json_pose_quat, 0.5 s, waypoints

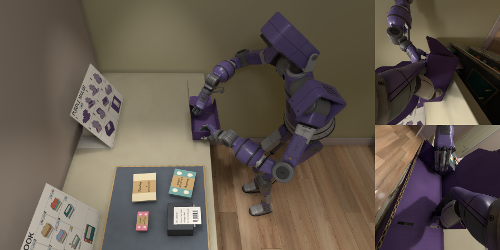R 487 -193 861, 27 -17 -95, 48 88 -2, 0, tips 16 40 123, 20 54 124, 4 53 124, -12 52 121. L 493 10 871, 68 -17 -71, 15 98 -10, 4, tips 17 -45 123, 21 -64 124, 4 -65 124, -12 -66 121. Base. Camera 717 965 2048, -10 -67 -74, -99 13 1
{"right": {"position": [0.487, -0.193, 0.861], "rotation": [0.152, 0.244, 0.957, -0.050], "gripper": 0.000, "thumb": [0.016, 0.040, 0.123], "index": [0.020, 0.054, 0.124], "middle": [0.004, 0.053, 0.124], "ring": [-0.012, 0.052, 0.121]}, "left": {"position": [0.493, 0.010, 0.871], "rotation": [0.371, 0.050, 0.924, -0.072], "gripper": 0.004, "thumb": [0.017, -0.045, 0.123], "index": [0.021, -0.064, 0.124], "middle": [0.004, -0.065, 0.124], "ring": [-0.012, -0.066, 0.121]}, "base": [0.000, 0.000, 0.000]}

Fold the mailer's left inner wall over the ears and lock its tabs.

{"right": {"position": [0.487, -0.193, 0.843], "rotation": [0.151, 0.244, 0.957, -0.051], "thumb": [0.018, 0.063, 0.112], "index": [0.020, 0.041, 0.119], "middle": [0.005, 0.045, 0.121], "ring": [-0.012, 0.048, 0.120]}, "left": {"position": [0.493, 0.010, 0.870], "rotation": [0.371, 0.050, 0.924, -0.074], "gripper": 0.000, "thumb": [0.018, -0.069, 0.111], "index": [0.021, -0.053, 0.121], "middle": [0.004, -0.062, 0.123], "ring": [-0.012, -0.063, 0.121]}}
